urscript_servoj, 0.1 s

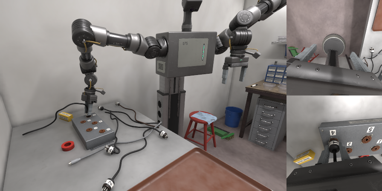R joints 143 71 85 117 49 -17 146, 6 -667 878, 11 -22 -97, 90 43 1, 30. L joints 128 10 -111 128 -56 21 -153, 379 75 1090, 0 0 -100, 0 -100 0, 110. Torso joints 772. Base. Camera 955 -633 1283, -89 32 -32, 34 94 -2
servoj([2.5035, 1.2374, 1.4884, 2.0493, 0.8639, -0.3008, 2.5529]) # right
rq_move(184) # right
servoj([2.2314, 0.1711, -1.9453, 2.2320, -0.9768, 0.3670, -2.6641]) # left
rq_move(0) # left
set_torso([0.772])
set_base([0.000, 0.000, 0.0000])

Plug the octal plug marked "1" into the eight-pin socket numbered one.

servoj([2.4984, 1.2015, 1.4441, 2.0871, 0.9146, -0.2950, 2.5301]) # right
rq_move(254) # right
servoj([2.2288, 0.1801, -1.9488, 2.2392, -0.9758, 0.3601, -2.6674]) # left
set_torso([0.773])
